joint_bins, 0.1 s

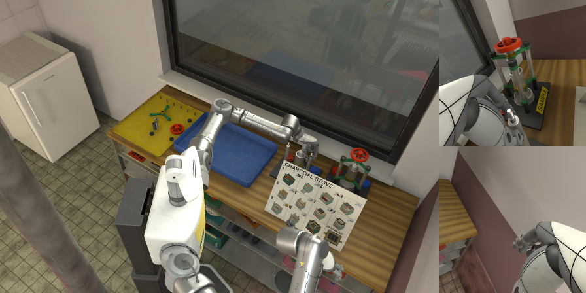R joints 82 66 -41 116 -103 100 -117, 533 -176 1255, 0 0 -100, 100 0 0, 104, tips 9 -10 133, 25 112 135, 6 113 135, -11 113 131. L joints 16 83 -25 103 70 -41 45, 621 541 993, 9 -29 -95, -97 -23 -2, 3, tips 16 -37 134, 19 -65 136, 7 -49 67, -11 -46 60. Torso joints 774. Base. Camera 264 -700 2407, -6 67 -74, 100 8 -1

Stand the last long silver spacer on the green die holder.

128 128 128 128 128 128 128 255 128 128 128 128 128 128 128 128 128 128 128 128 128 128 128 128 128 128 128 8 126 132 129 128 124 129 128 128 128 128 128 128 128 128 128 128
